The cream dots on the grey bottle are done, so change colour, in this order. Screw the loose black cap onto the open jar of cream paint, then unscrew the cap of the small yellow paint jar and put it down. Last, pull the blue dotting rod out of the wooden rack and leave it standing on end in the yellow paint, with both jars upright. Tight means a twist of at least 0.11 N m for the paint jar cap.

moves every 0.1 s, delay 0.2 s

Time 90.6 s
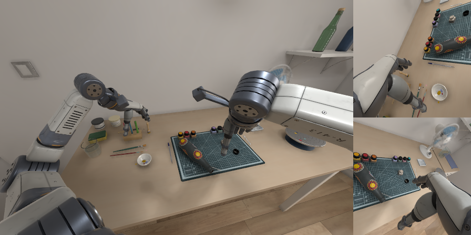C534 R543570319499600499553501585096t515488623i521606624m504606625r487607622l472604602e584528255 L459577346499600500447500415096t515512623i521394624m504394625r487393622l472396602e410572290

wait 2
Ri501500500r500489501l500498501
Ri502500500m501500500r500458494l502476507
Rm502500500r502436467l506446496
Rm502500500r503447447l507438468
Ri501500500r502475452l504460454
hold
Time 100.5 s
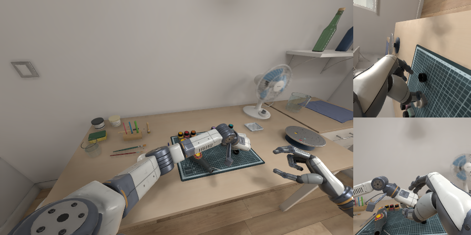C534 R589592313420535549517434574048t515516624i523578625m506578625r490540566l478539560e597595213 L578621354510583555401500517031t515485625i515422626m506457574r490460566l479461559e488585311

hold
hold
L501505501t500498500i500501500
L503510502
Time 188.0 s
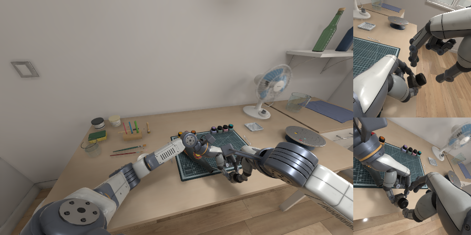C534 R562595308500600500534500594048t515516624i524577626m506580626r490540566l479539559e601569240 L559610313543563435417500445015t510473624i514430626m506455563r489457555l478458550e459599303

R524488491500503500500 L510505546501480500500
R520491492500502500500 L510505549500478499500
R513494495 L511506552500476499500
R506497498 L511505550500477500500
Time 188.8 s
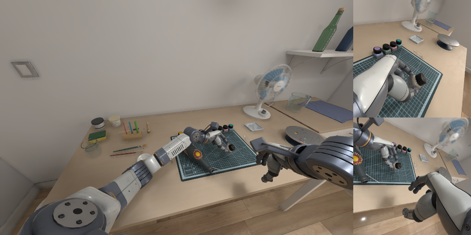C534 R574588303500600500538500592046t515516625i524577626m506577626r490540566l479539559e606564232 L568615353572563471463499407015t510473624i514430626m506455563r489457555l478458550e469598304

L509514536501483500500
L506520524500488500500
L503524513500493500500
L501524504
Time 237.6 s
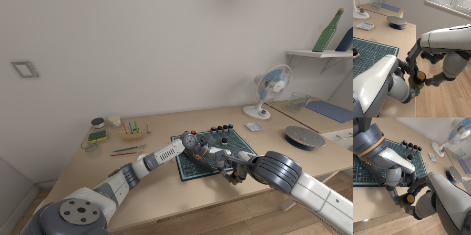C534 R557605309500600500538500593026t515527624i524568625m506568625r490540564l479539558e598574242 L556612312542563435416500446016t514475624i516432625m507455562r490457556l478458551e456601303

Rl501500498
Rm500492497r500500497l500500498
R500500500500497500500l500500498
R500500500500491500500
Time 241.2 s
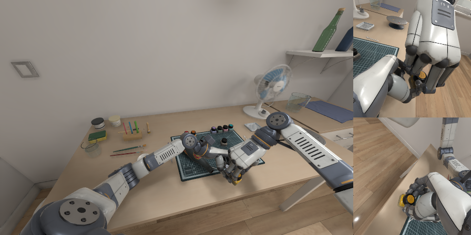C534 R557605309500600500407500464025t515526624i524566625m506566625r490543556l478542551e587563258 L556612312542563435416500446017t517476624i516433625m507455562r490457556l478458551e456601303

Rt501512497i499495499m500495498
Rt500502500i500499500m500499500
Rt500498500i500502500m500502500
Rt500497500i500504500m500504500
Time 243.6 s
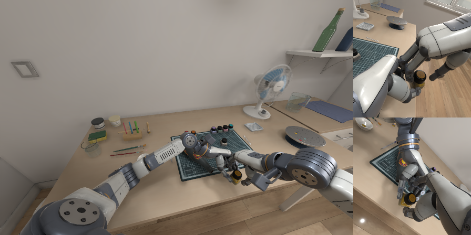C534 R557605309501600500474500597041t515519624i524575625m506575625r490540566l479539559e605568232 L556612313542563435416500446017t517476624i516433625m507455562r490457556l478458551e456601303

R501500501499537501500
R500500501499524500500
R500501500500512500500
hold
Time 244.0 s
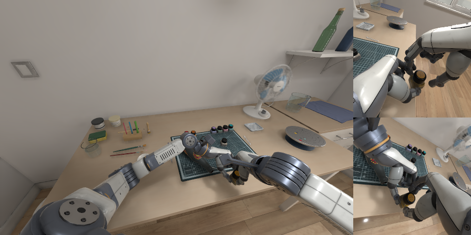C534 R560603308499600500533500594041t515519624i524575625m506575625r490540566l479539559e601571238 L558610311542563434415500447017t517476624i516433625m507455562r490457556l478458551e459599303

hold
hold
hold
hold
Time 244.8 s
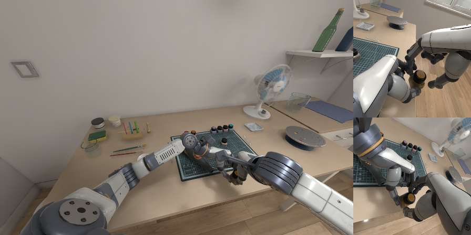C534 R557605309500600500538500593041t515519624i524575625m506575625r490540566l479539559e598573242 L556612313542563435416500446017t517476624i516433625m507455562r490457556l478458551e456601303

Rm500496500
Rt500504500i500496500m500496500
Rt500504500m500496500 L500500500
Ri500496500m500496500
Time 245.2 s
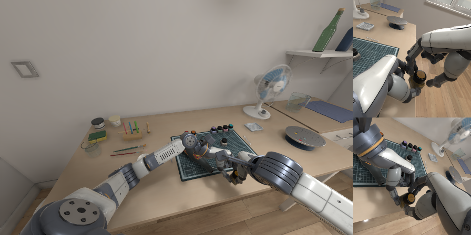C534 R557605309500600500538500593033t515524624i524571625m506571625r490540566l479539559e598573242 L556612313542563435416500446017t517476624i516433625m507455562r490457556l478458551e456601303

Rt500504500i500501500m500501500
Rt500502500i500499500m500499500
Rt500510497i499495499m500495498r500500498l500500499
Rt501517495i499490498m499490497r500500497l501500497
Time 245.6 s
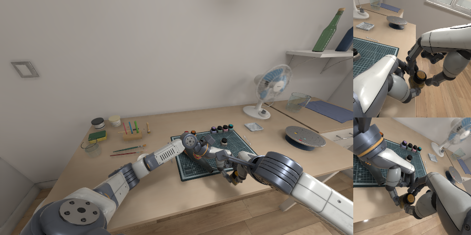C534 R557605309500600500538500593028t516527625i524570625m506570625r490540566l479539559e598573242 L556612312542563435416500446017t516476624i516433625m507455562r490457556l478458551e456601303

Rt501519493i499489497m499489496
Rt501519494i499489497m500489496r500500497
Ri498489497r500500497l501500498
Rt501512497i498492498m500492498l500500498
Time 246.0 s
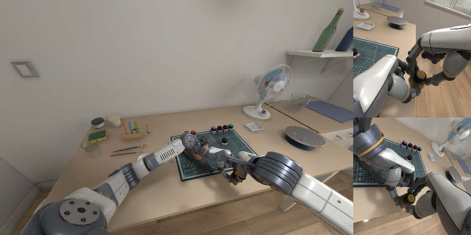C534 R557605309500600500538500593024t516529624i524568625m506568625r490540563l479539557e598573242 L556612312542563435416500446017t516476624i516433625m507455562r490457556l478458551e456601303

R500499500499498500500r500500497l500500498
R500499500499495500500l500500498
R500500500500484499500r500501497l500501498
R499500500500468499500
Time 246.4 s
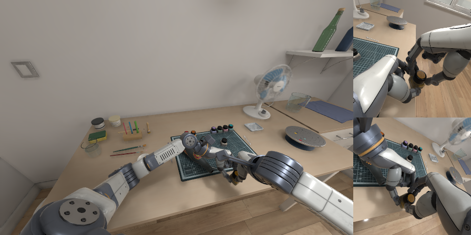C534 R557605309500600500536500593025t516528624i523568625m506568625r491540560l479539554e598573242 L556612312542563435416500446017t517476624i516433625m507455562r490457556l478458551e456601303

R499499499500458499500t500514496l500501498
R500499499500454500500t500516495i499491498m500492497r499501498e512490481
R499499500500453500500t500519494i499489497m500490496l500501499e511479488
R500499500501454500500r499501499l500501499e505480499
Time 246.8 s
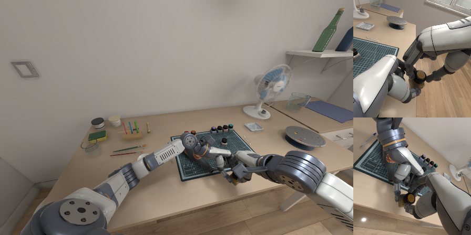C534 R557605309501600499488501599025t516528624i523568625m506568625r491541557l479540552e602572235 L556612312542563435416500446017t517476624i516433625m507455562r490457556l478458551e456601303

R500499500501456500500r500502499
R500499500500457500500
R500500500500455499500
R500500500500452499500
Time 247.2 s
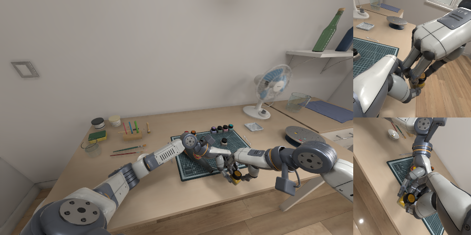C534 R558605309500600500428501569024t515529624i524568625m506568625r490543556l478542551e604565234 L556612312542563435416500446017t517476624i516433625m507455562r490457556l478458551e456601303

R499500500500451499500
R499500500500451499500
R499500500501455499500 Lt504458482i506539481
R500500499500468499500
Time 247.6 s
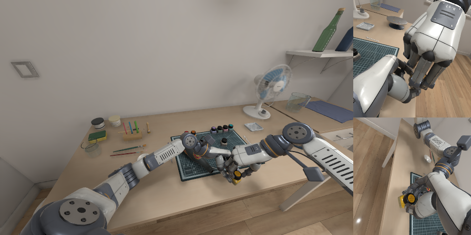C534 R557605309500600500400500504024t514528624i524567625m506567625r490543556l478542551e597566247 L556612312542563435416500446017t516476624i516433625m507455562r490457556l478458551e456601303

R500500499500483499500
R500499500t503520494i499491498
R500498500
R500497500500500499500
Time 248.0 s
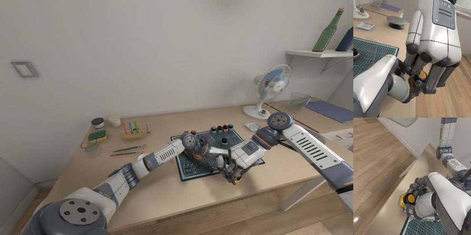C534 R560603308499600500406499466024t514528624i524567625m506567625r490543556l478542551e589561256 L558610311541563434415500447017t515476624i515433625m507455562r490457556l478458551e458599303

R500496500
hold
hold
hold
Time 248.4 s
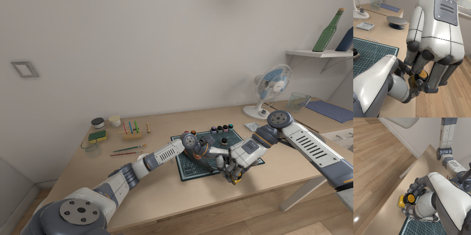C534 R557603309500600500407500464024t515528624i524567625m506567625r490543556l478542551e587563258 L556612312542563435416500446017t514476624i515433625m507455562r490457556l478458551e456601303

hold
hold
hold
hold
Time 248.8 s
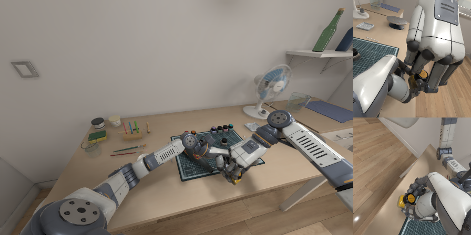C534 R557603309500600500407500464024t515528624i524567625m506567625r490543556l478542551e587562258 L556612312542563435416500446017t514476624i515433625m507455562r490457556l478458551e456601303

hold
hold
hold
hold
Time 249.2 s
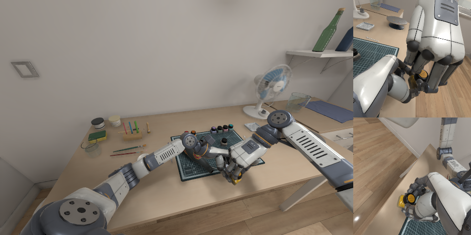C534 R557603309500600500407500464024t515528624i524567625m506567625r490543556l478542551e587562258 L556612312542563435416500446017t514476624i515433625m507455562r490457556l478458551e456601303

hold
hold
hold
hold
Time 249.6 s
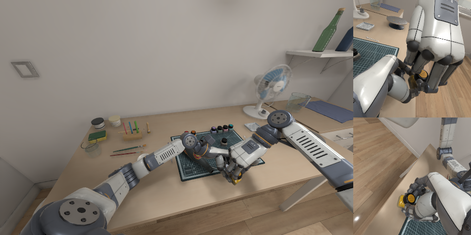C534 R557603309500600500407500464024t515528624i524567625m506567625r490543556l478542551e587562258 L556612312542563435416500446017t514476624i515433625m507455562r490457556l478458551e456601303

hold
hold
Rt504520494m500491497
hold
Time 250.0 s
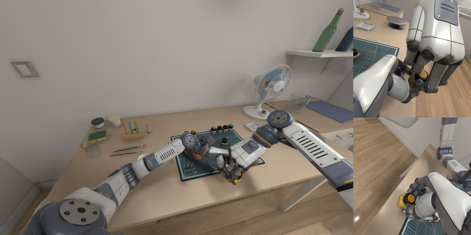C534 R557603309500600500407500464024t515528624i524567625m506567625r490543556l478542551e587562258 L556612312542563435416500446017t514476624i515433625m507455562r490457556l478458551e456601303

hold
hold
Rt502519494
Rt501514496i498493498m500495498
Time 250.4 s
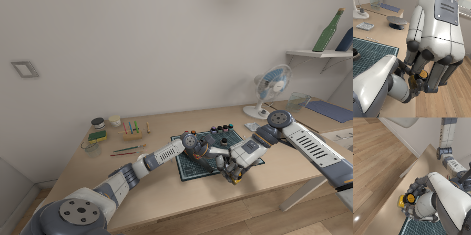C534 R557603309500600500407500464024t516528624i524567625m506567625r490543556l478542551e587562258 L556612312542563435416500446017t514476624i515433625m507455562r490457556l478458551e456601303

hold
hold
Ri499493498
hold
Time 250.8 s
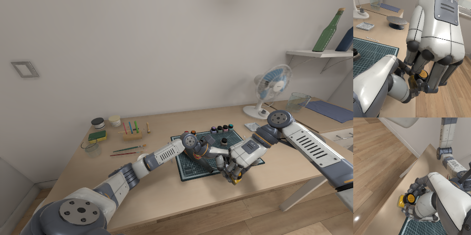C534 R557603309500600500407500464025t516528624i523567625m506567625r490543556l478542551e587562258 L556612312542563435416500446017t514476624i515433625m507455562r490457556l478458551e456601303

hold
hold
hold
hold
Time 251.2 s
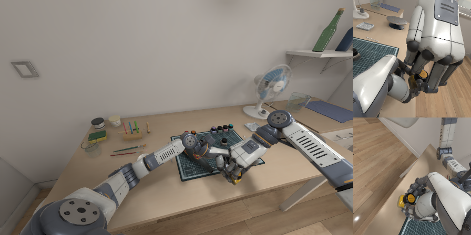C534 R557603309500600500407500464025t516528624i523567625m506567625r490543556l478542551e587562258 L556612312542563435416500446017t514476624i515433625m507455562r490457556l478458551e456601303

hold
hold
hold
hold
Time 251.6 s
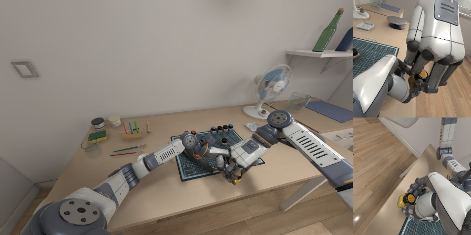C534 R557603309500600500407500464025t516528624i523567625m506567625r490543556l478542551e587562258 L556612312542563435416500446017t514476624i515433625m507455562r490457556l478458551e456601303

hold
hold
hold
hold
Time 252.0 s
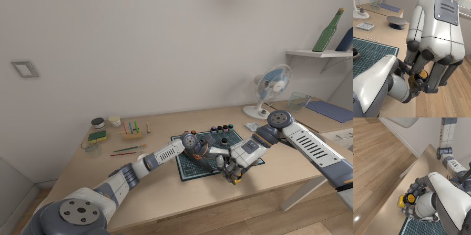C534 R557603309500600500407500464025t516528624i523567625m506567625r490543556l478542551e587562258 L556612312542563435416500446017t514476624i515433625m507455562r490457556l478458551e456601303

hold
hold
hold
hold
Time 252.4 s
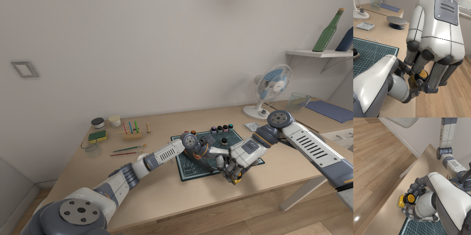C534 R557603309500600500407500464025t516528624i523567625m506567625r490543556l478542551e587562258 L556612312542563435416500446017t514476624i515433625m507455562r490457556l478458551e456601303

hold
Rt500514496
hold
hold
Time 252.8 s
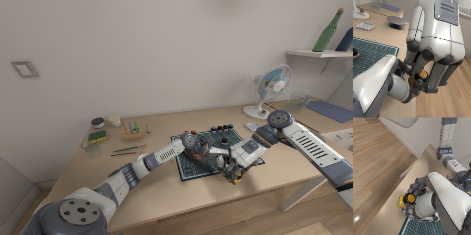C534 R557603309500600500407500464025t515528624i523567625m506567625r490543556l478542551e587562258 L556612312542563435416500446017t514476624i515433625m507455562r490457556l478458551e456601303

hold
hold
hold
hold
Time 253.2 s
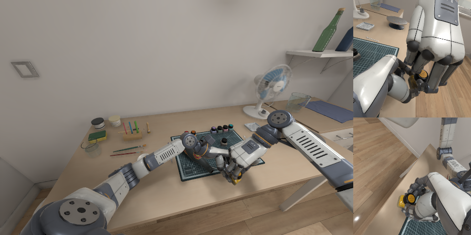C534 R557603309500600500407500464025t514528624i523567625m506567625r490543556l478542551e587562258 L556612312542563435416500446017t514476624i515433625m507455562r490457556l478458551e456601303

hold
hold
hold
hold
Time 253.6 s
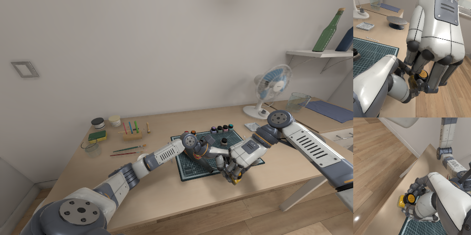C534 R557603309500600500407500465025t514528624i523567625m506567625r490543556l478542551e587562258 L556612313542563435416500446017t514476624i515433625m507455562r490457556l478458551e456601303

hold
hold
hold
hold
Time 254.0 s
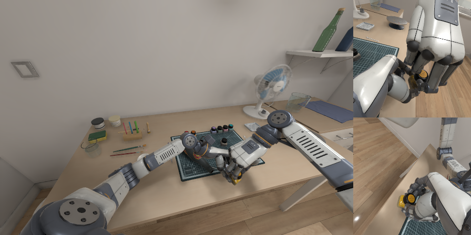C534 R557603309500600500407500465025t514528624i523567625m506567625r490543556l478542551e587562258 L556612312542563435416500446017t514476624i515433625m507455562r490457556l478458551e456601303

hold
hold
hold
hold
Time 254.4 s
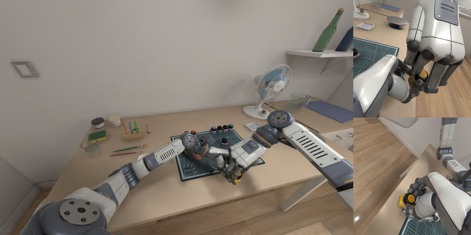C534 R557603309500600500407500464025t514528624i523567625m506567625r490543556l478542551e587562258 L556612312542563435416500446017t514476624i515433625m507455562r490457556l478458551e456601303

hold
Rt502514497m501494499
hold
hold
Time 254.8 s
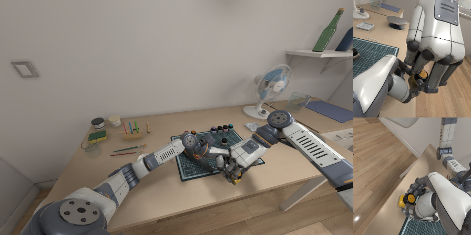C534 R557603309500600500407500464025t514528624i523567625m506567625r490543556l478542551e587562258 L556612312542563435416500446017t514476624i515433625m507455562r490457556l478458551e456601303

hold
hold
hold
hold
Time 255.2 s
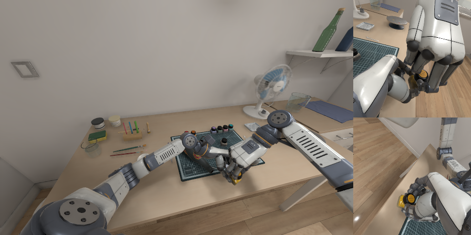C534 R557603309500600500407500464025t515528624i523567625m507568625r490543556l478542551e587562258 L556612312542563435416500446017t514476624i515433625m507455562r490457556l478458551e456601303

hold
R500497500
R500494499e502493500
R501490499
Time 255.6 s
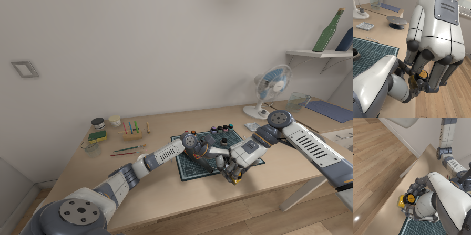C534 R557603309500600500407500464025t515528624i523567625m507568625r490543556l478542551e587562258 L556612312542563435416500446017t514476624i515433625m507455562r490457556l478458551e456601303

R504487500
R511487500 L499500501
R519490499t503514496 L497500504500498500500
R525495501500503500500 L491500512500494500500
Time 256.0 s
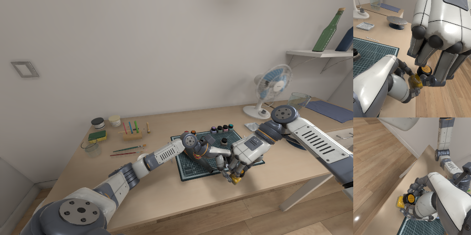C534 R559598309500600500407500464025t515528624i523567625m507568625r490543556l478542551e588559258 L556612313542563435416500446017t514475624i515433625m507455562r490457556l478458551e456601303

R525500505500508500500 L484500521500490500500
R517505511500514500500 L476500531500485500500
R508508517500520500500 L471500538500482500500
R502511521500524500500 L470500541500480500500
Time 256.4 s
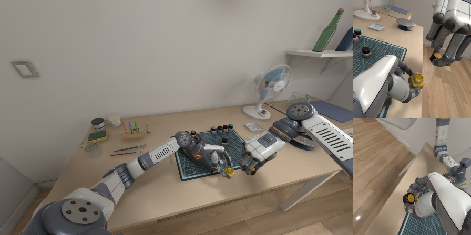C534 R569597311500600500404500472025t516528624i523568625m507568625r490543556l478542551e588557257 L551612320549563440423500436017t514475624i515433625m507455562r490457556l478458551e452600303

R499512522500525500500 L470500542500480500500
R498512522500525500500t501514496i499492498m499493497 L469499541500480500500
R498511522501525500500t501517495i499491498m499492497 L469499541500480500500
R498512523501526501500t501519494i499490497m499491496e503506496 L470500541500480500500
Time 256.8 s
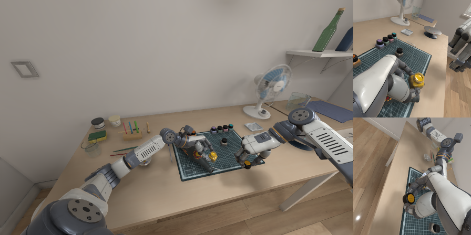C534 R569602319500600499400500508025t516528624i523568625m507568625r490543556l478542551e588559257 L538612338565563457445500416017t514475624i515433625m507455562r490457556l478458551e440598300

R499512523501526501500t501520494i499489497e503504496 L471500541500480500500
R499512522500526500500m500491497 L470500541500480500500
R498512521500526500500 L470500540500480500500
R497512522501526500500 L470500541500480500500
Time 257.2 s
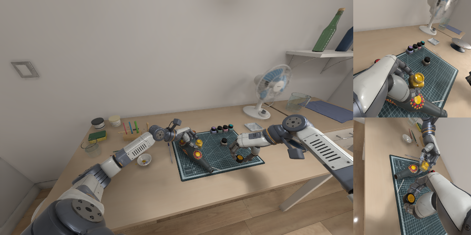C534 R568607329500600500411500545024t516528624i524567625m506567625r490543556l478542551e589562256 L524612357575563479473500404017t514475624i515433625m507455562r490457556l478458551e434596298

R499512522501525500500 L471500541500480500500
R498512522501525501500 L472501540500480500500
R498512522501525501500 L474502537501482500500
R498513521500524500500 L479508530501485500500
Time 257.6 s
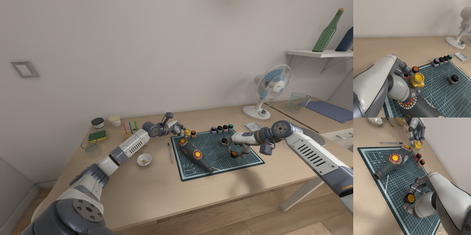C534 R568613339500600499435501576024t515528624i524567625m506567625r490543556l478542551e588564257 L511613376578563502503499400017t514475624i515433625m507455562r490457556l478458551e433595298

R498516519500521500500 L485517521500489500500
R499521513501515500500 L493526511500494500500
R500525507501509500500 L498531505
R500526503500504500500t501516495i498491497m500492497e493508503 L500531501
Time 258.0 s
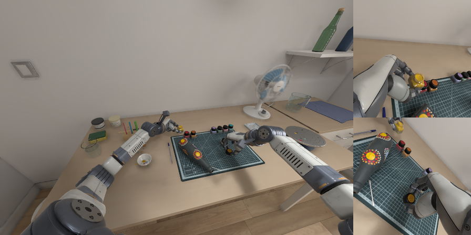C534 R570618346500600499465500594024t515528624i524567625m506567625r490543556l478542551e586564258 L506616387576563516521500402017t514475624i515433625m507455562r490457556l478458551e438595298

R500524502t501513496i499493498m500494498 L500527500
R500517501 L500519500
R500513500 L500514499
R500507500 L500508500
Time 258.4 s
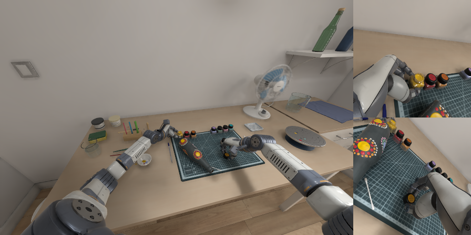C534 R570628347500600499470501595025t515528624i524567625m506567625r490543556l478542551e582568259 L506629387576563517522500402017t514475624i515433625m507455562r490457556l478458551e441598296

R500504500 L500505500
R500502500
hold
hold
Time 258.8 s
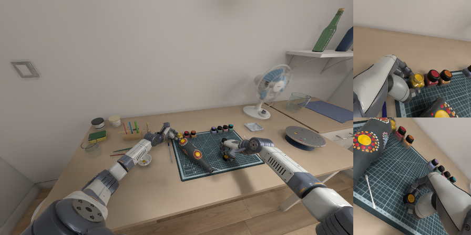C534 R567633349500600500469500595025t515528624i524567625m506567625r490543556l478542551e579572261 L502634388576563518523500403017t515475624i515433625m507455562r490457556l478458551e440601296

hold
hold
hold
hold
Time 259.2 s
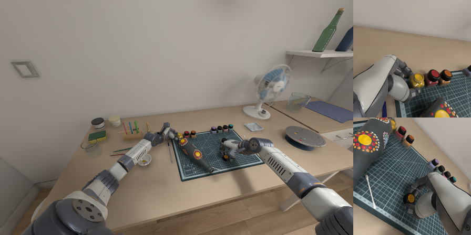C534 R567633349500600500469500595025t515528624i524567625m506567625r490543556l478542551e579572261 L502634388576563518523500403017t515475624i515432625m507455562r490457556l478458551e440601296

hold
hold
hold
hold
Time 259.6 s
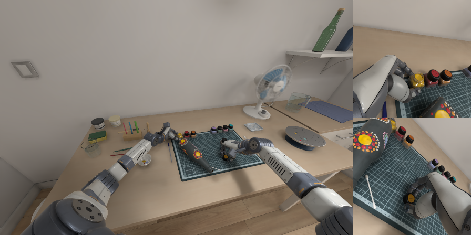C534 R567633349500600500469500595025t515528624i524567625m506567625r490543556l478542551e579572261 L502634388576563518523500403017t515475624i515432625m507455562r490457556l478458551e440601296

hold
hold
Lt504458482
hold
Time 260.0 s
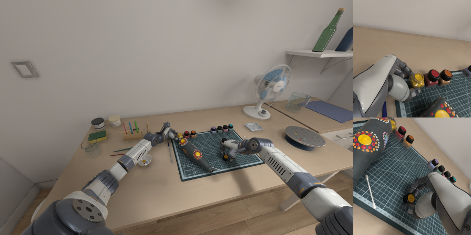C534 R567633349500600500469500595025t515528624i524567625m506567625r490543556l478542551e579572261 L502634388576563518523500403017t515475624i515432625m507455562r490457556l478458551e440601296

hold
hold
hold
hold
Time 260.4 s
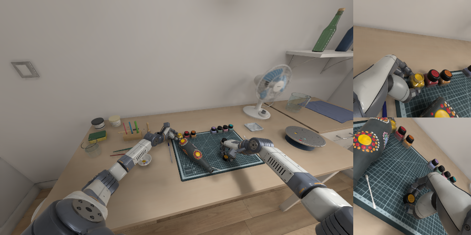C534 R567633349500600500469500595025t515528624i524567625m506567625r490543556l478542551e579572261 L502634388576563518523500403016t515475624i515432625m507455562r490457556l478458551e440601296

hold
hold
hold
hold
